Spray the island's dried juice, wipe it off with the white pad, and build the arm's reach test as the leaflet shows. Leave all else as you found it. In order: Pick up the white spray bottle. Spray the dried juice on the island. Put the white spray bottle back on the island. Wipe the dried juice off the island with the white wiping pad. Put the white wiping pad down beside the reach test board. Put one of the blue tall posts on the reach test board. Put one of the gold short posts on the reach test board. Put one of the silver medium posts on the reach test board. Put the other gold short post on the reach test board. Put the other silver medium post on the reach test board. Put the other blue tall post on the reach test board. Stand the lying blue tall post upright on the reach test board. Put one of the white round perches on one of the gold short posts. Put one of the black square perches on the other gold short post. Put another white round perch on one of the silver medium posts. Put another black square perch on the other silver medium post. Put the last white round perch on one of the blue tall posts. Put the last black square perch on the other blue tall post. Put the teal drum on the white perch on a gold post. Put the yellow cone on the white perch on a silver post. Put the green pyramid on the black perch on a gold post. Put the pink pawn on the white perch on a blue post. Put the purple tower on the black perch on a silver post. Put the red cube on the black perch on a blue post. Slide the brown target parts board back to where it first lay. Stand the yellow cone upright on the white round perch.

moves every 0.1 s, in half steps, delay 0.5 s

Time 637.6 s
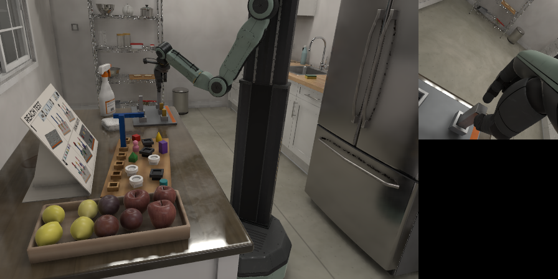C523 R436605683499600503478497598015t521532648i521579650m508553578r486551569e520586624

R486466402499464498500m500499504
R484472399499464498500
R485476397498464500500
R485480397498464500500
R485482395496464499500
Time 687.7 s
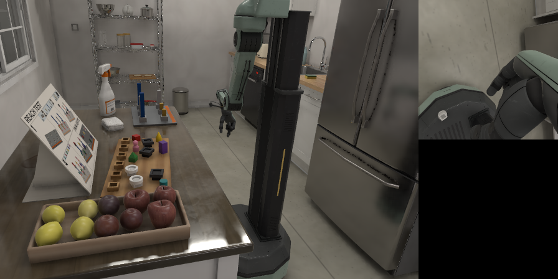C523 R538694735484576437567555550038t520517649i520595650m508553590r486548580e542620669

R494546414507502479500
R503544413509502478500
R510542411514502477500
R521538410518500476500
R528534414517500478500
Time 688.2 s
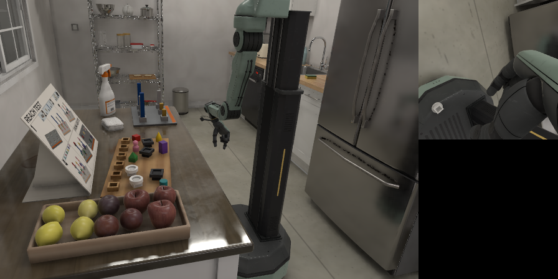C523 R530709713496580440579539547038t520517649i520595650m508553590r486548580e538627652

R528526431516498482500
R524516451513498487500
R514508475506500494500
hold
R500500500
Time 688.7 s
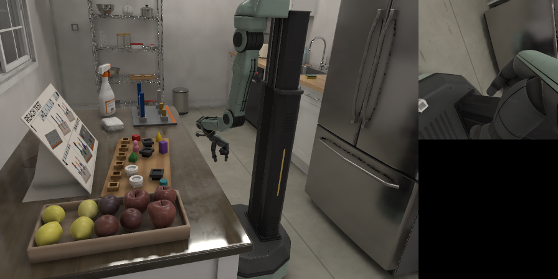C523 R533721688515586450586514549038t520517649i520595650m508553590r486548580e542631632

hold
hold
R500506500
R500514500e499512502
R500524500e501526498
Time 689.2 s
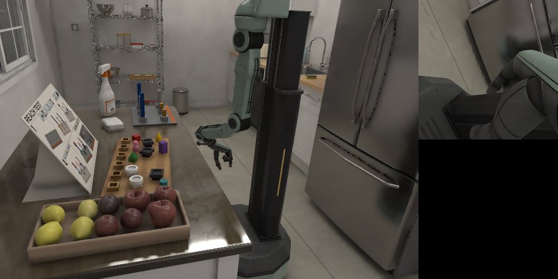C523 R538726677524588459586500551038t520517649i520595650m508553590r486548580e547632623

R500532500e501536498
R500540500e500540500
R500548500e497542503
R500552500e496540505
R500544500e497540501
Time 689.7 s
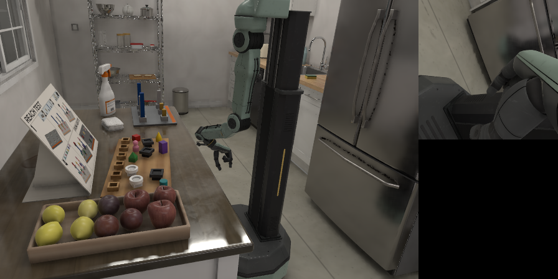C523 R538727677524588459586500550038t520517649i520595650m508553590r486548580e547633624

R500538500e501540498
R500538500e501540498
R500540500e500540500
R500538500e500540500
R500540500e500540500
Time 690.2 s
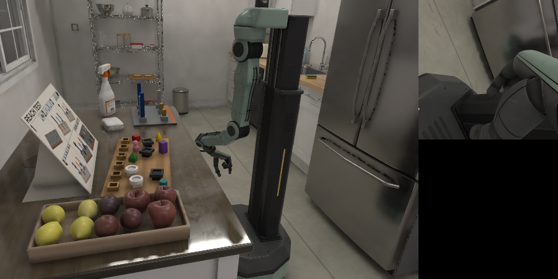C523 R538739677524588459586500550038t520517649i520595650m508553590r486548580e546644624

R500538500e500540500
R500540500e500540500
R500538500e501540498
R500540500e500540500
R500540500e500540500
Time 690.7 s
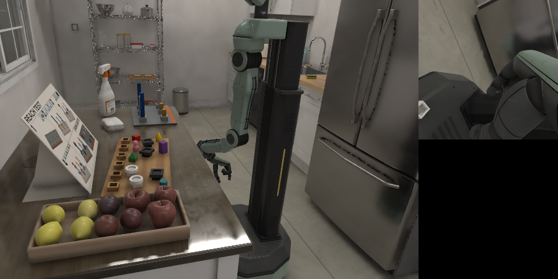C523 R538751677524588459586500550038t520517649i520595650m508553590r486548580e546655624

R500540500e500540500
R500540500e500540500
R500538500e501540498
R500538500e501540498
R500538500e501540498
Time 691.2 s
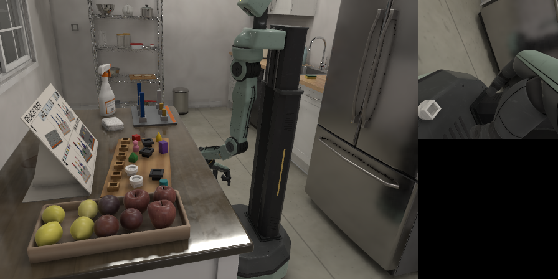C523 R538762677524588459586500550038t520517649i520595650m508553590r486548580e546666624

R500540500e500540500
R500540500e500540500
R500536500e501540498
R500528500e504540495
R500520500e504530495
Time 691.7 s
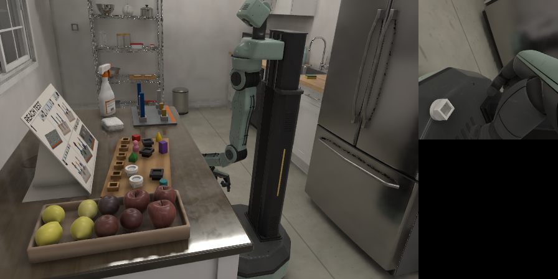C523 R538773677524588459586500550038t520517649i520595650m508553590r486548580e546678624

R500510500e501514498
hold
hold
R500508500494502498500
R499514502489506494500
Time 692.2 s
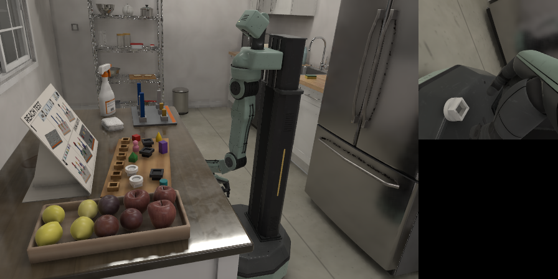C523 R538783677524588459586500550038t520517649i520595650m508553590r486548580e547689624

R498520506484510491500
R500522506480510489500
R500518506484508491500
R499512504489506494500
R499506502494504498500
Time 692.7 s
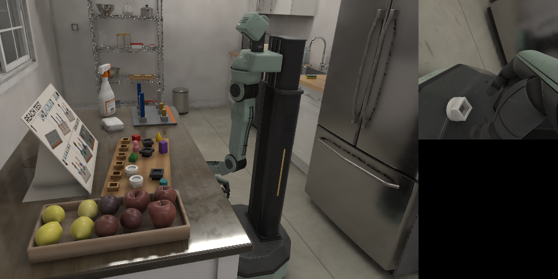C523 R538785677524587457587500550038t520517649i520595650m508553590r486548580e546691625

hold
R500500500500500500500
hold
R500502500t500503500i500498500
R500510500t500506500i500495500
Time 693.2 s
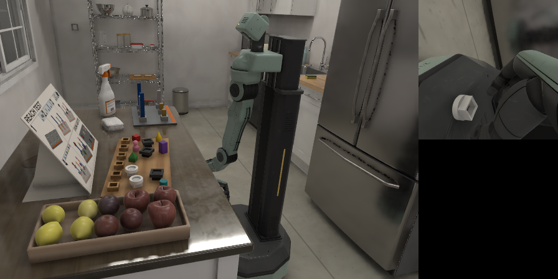C523 R538789678527578443590500543038t520517649i520595650m508553590r486548580e535688640

R499518502
R499524502t500504500i500495500
R499524502t500504500i500495500
R500520500i500495500
R498514499t500504500i500495500
Rt500504500i500495500
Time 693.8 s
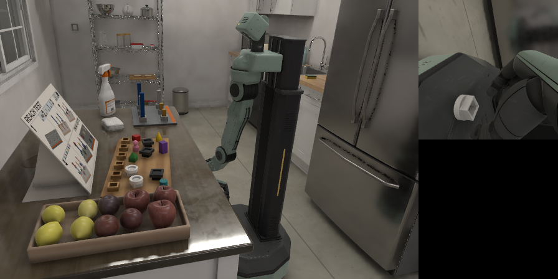C523 R538791678527577442591500542034t520519649i520593650m508553590r486548580e534687642

Rt500504500i500495500
Rt500504500i500494500
Rt500504500i500494500
Rt500504500i501494500
Rt500505500i501494500
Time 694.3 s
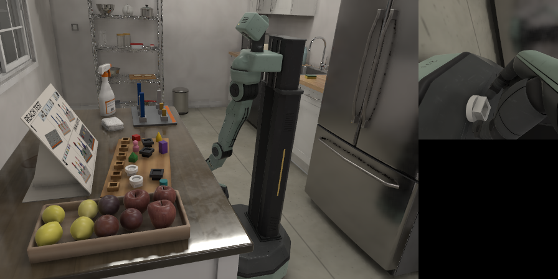C523 R538796678527577442591500542024t520525649i520586650m508552589r486548580e529685649

Rt500502499i500496499
Rt500508498i501491497m500500498r500500498
Rt501514496i502486495m500500496r500500496
Rt501516496i502486496
Rt501513497i502489497m500500496r500500496
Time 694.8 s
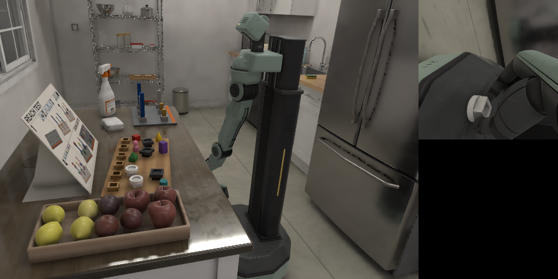C523 R538796678527577442591500542015t520531649i520578650m508552589r486548580e529685649

Rt501508498i501493498m500500496r500500497
Rt501506499i501495499m500500496r500500497
Rm500500496r500501497
Rm500500496r500501497
R502498501m500500496r500501497e499496502
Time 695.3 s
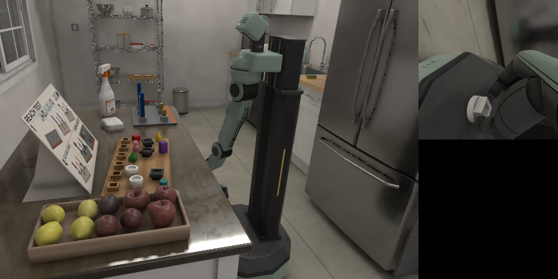C523 R538796678527577442591500542013t520532648i521576650m508553586r486548576e529685649

R502490501e499488502
R500480500m500501498r500501498e499480502
R500474500e497474501
R500468500e497466501
R500460500e501462498
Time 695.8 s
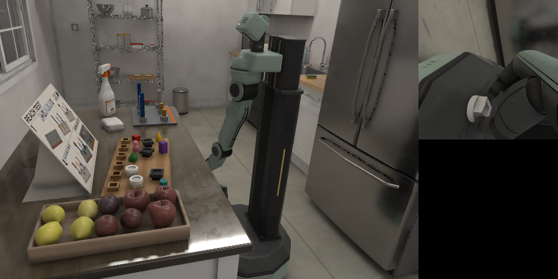C523 R538796678527577442591500542014t520532648i521577650m508553580r486549571e529685649

R500452500e505462491
R501448498e511464485
R500452500e505462491
R500458500e499460502
R500458500e500460500
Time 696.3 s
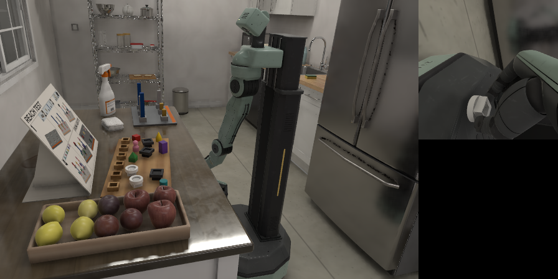C523 R538790678527577442591500542014t520532648i521577650m508554577r486550569e529679649

R500458500e501460498
R500462500e497458503
R500462500e497458503
R500458500e501460498
R500458500e500460500
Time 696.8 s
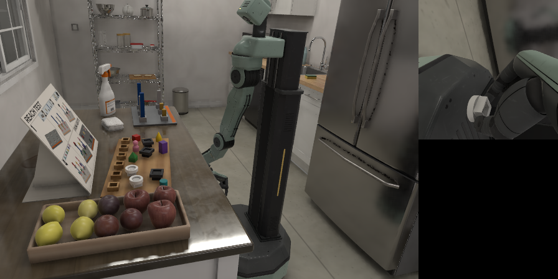C523 R538777678527577442591500542014t520532648i521577650m508554577r486550569e531668647

R500462500e497458503
R500460500e499460502
R500460500e500460500
R501462498e497460501
R500458500e500460500
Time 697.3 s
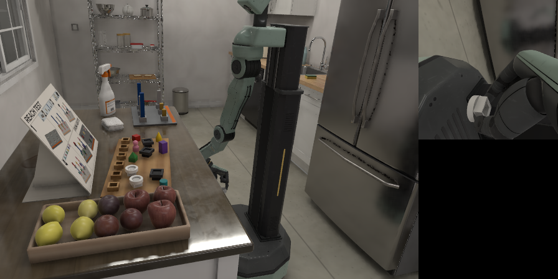C523 R538766678527577442591500542014t520532648i521577650m508554577r486550569e531657647

R500460500e499458502
R500460500e499458502
R500456500e501460498
R500460500t502506499r500501500e497458501
R500462500e497458503
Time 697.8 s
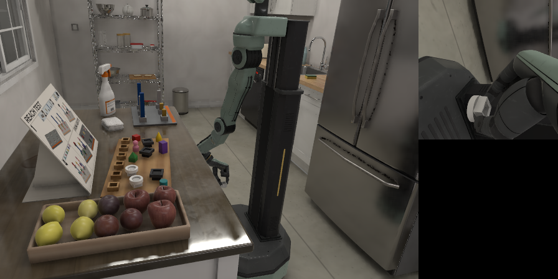C523 R538755678527577442591500542014t520532648i521577650m508554577r486550569e531645647

R500460500e500460500
R500460500e500460500
R500458500e501460498
R500460500e499460502
R501462498e497460501
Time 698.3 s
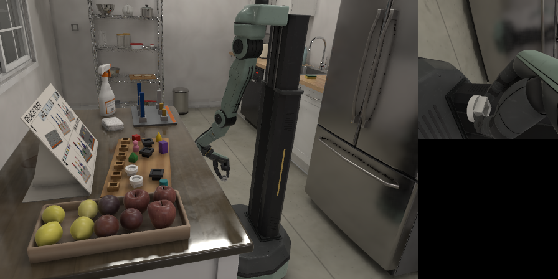C523 R538743678527577442591500542014t520532649i521577650m508554577r486551568e531634647

R500460500e500460500
R500458500e501460498
R500460500e497458501
R500464500e496456507
R500468500e489454513
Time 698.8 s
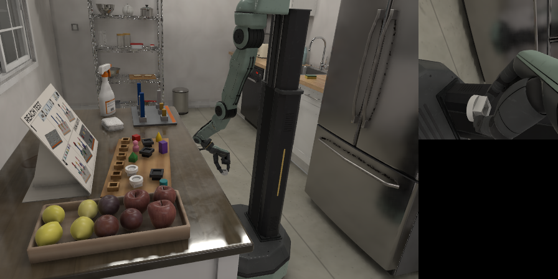C523 R538732678527577442591500542014t521532649i521577650m508554577r486551568e531623647

R500476500e489460515
R500482500e493476508
R500490500e500492500
hold
hold
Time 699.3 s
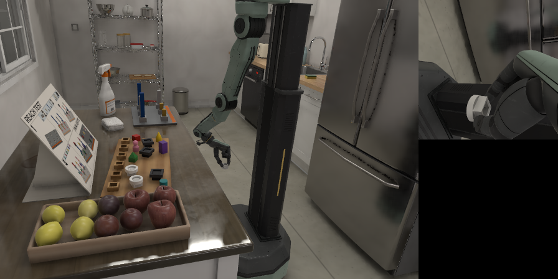C523 R538721678527577442591500542014t521532649i521577650m508554577r486551568e530611647

R482488517506502506500
R464476535513502513500
R456464538514500515500t500507498i501493498
R455456536514498515500t500509498i501491498r500500499
R452452537516496516500t500510498i501490497
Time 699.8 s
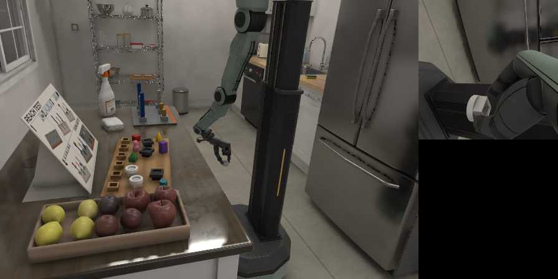C523 R538717678527577442591500542014t521532649i521577650m508554577r486551568e529605649

R450444537515494518500t501512497i502488496m500500499
R448434538513492517500t501514497i502486496
R446428537513490517500t501515496i502486496
R442416536515488519500
R441406534517484520500
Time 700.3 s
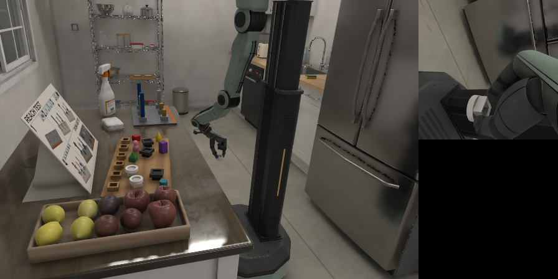C523 R529710687518585451591505542014t521532648i521577650m508554577r486551568e534608642

R438396530517480518500
R435390525518478516500
R434386521518476516500
R434386515518474516500
R434386508517474514500
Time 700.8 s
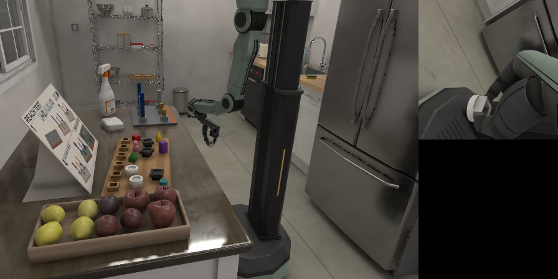C523 R513691698506594465585513551013t520533648i521576650m508554576r486551568e538610634

R434384504517472512500
R432384497520470511500
R430386490520470511500
R428388483520470509500
R427390479520470509500
